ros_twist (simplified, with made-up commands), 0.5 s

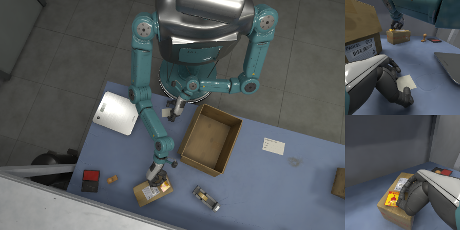R 776 -232 99, 64 29 -71, 41 -91 0, 0, tips 17 39 106, 19 50 108, 7 45 63. L 402 -179 15, 1 -67 -74, -100 -2 0, 32, tips 16 -15 108, 15 -80 109, 6 -44 74. Camera 665 -159 1128, -21 1 -98, 7 100 -1

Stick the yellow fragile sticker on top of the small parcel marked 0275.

right_twist: {linear: {x: 0.006, y: -0.016, z: -0.024}, angular: {x: 0.00, y: 0.00, z: 0.00}}
right_gripper: {position: 0.000}
right_thumb: {thumb_x: 0.000, thumb_y: 0.000, thumb_z: 0.000}
right_index: {index_x: 0.000, index_y: 0.000, index_z: 0.000}
right_middle: {middle_x: 0.000, middle_y: 0.000, middle_z: 0.000}
left_twist: {linear: {x: 0.002, y: -0.002, z: -0.001}, angular: {x: 0.01, y: 0.00, z: 0.01}}
left_gripper: {position: 0.032}
left_thumb: {thumb_x: 0.000, thumb_y: 0.000, thumb_z: 0.000}
left_index: {index_x: 0.000, index_y: 0.000, index_z: 0.000}
left_middle: {middle_x: 0.000, middle_y: 0.000, middle_z: 0.000}
